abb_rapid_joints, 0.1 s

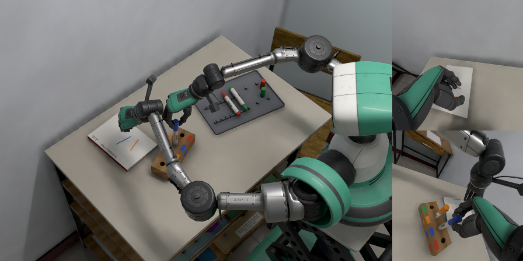R joints 112 -3 -101 63 99 -45 12, 565 215 172, 4 6 -100, 56 83 8, 9, tips 16 36 124, 24 61 126, 6 60 124, -10 43 55, -22 42 50. L joints 86 48 -69 74 63 -67 69, 693 278 127, 8 -40 -91, -82 -54 16, 25, tips 15 -27 124, 21 -67 125, 4 -67 126, -13 -67 122, -27 -70 109. Torso joints 205. Base. Camera -145 918 1486, 39 -44 -80, -72 -69 3
T_ROB_R: MoveAbsJ [112.2,-3.4,-101.0,62.7,98.7,-44.6,11.6], vmax, fine, tool0;
T_ROB_R: g_MoveTo 9.5;
T_ROB_R: Set_thumb [15.6,36.1,123.5];
T_ROB_R: Set_index [24.0,61.3,125.7];
T_ROB_R: Set_middle [6.3,59.9,124.4];
T_ROB_R: Set_ring [-9.9,43.3,55.5];
T_ROB_R: Set_little [-21.9,41.6,50.3];
T_ROB_L: MoveAbsJ [86.0,47.5,-68.8,74.3,63.0,-66.8,68.8], vmax, fine, tool0;
T_ROB_L: g_MoveTo 24.8;
T_ROB_L: Set_thumb [14.6,-26.8,124.3];
T_ROB_L: Set_index [20.7,-66.6,125.4];
T_ROB_L: Set_middle [3.9,-66.6,125.7];
T_ROB_L: Set_ring [-12.9,-67.3,122.0];
T_ROB_L: Set_little [-27.2,-69.6,109.5];
Set_torso [205.1];
Set_base [0.0,0.0,0.0];

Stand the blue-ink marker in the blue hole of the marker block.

T_ROB_R: MoveAbsJ [112.2,-3.3,-101.1,62.9,98.5,-44.5,11.8], vmax, fine, tool0;
T_ROB_R: g_MoveTo 0.0;
T_ROB_R: Set_thumb [17.5,50.3,118.5];
T_ROB_R: Set_index [22.5,52.2,122.5];
T_ROB_R: Set_middle [6.2,54.9,122.3];
T_ROB_R: Set_ring [-10.3,42.8,55.8];
T_ROB_R: Set_little [-21.6,41.6,50.2];
T_ROB_L: g_MoveTo 24.6;
T_ROB_L: Set_thumb [14.5,-26.6,124.3];
T_ROB_L: Set_middle [3.9,-66.7,125.7];
T_ROB_L: Set_little [-27.2,-69.8,109.5];
Set_base [-0.1,0.0,0.0];
